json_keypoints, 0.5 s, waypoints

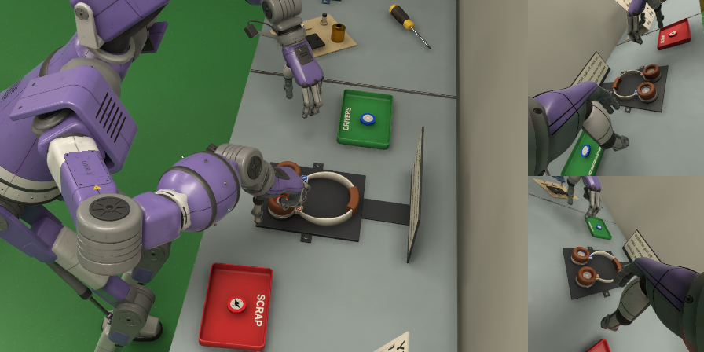R 449 -127 128, -1 0 -100, 72 70 -1, 71, tips 15 4 125, 24 89 125, 6 90 125, -10 40 66. L 448 194 127, 0 0 -100, -70 72 0, 56, tips 15 -11 124, 24 -82 125, 6 -82 125, -10 -40 66. Base. Camera 556 -1113 1274, -9 68 -73, 99 17 3
{"right": {"points": [449.3, -126.5, 248.2, 416.1, -158.5, 128.4, 481.3, -95.0, 127.9], "thumb": [15.1, 3.6, 124.6], "index": [23.8, 89.5, 125.2], "middle": [6.1, 89.8, 124.8], "ring": [-9.8, 40.4, 66.1]}, "left": {"points": [447.9, 194.5, 246.9, 421.4, 221.4, 126.9, 474.2, 167.3, 126.9], "thumb": [14.9, -11.5, 124.2], "index": [24.2, -82.1, 124.9], "middle": [6.1, -82.0, 125.0], "ring": [-10.1, -40.0, 65.7]}, "base": [0.0, 0.0, 0.000]}

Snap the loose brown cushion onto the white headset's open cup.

{"right": {"points": [449.7, -134.3, 247.2, 416.7, -166.7, 127.5, 481.1, -102.5, 126.9], "thumb": [15.1, 3.3, 124.2], "index": [23.7, 89.6, 125.2], "middle": [6.1, 90.4, 124.7], "ring": [-9.8, 40.4, 65.5]}, "left": {"points": [448.1, 194.6, 246.7, 421.3, 221.7, 126.7, 474.5, 167.4, 126.7], "thumb": [14.5, -11.1, 124.3], "index": [24.2, -82.0, 124.9], "middle": [6.1, -82.0, 125.8], "ring": [-10.1, -40.2, 65.3]}}
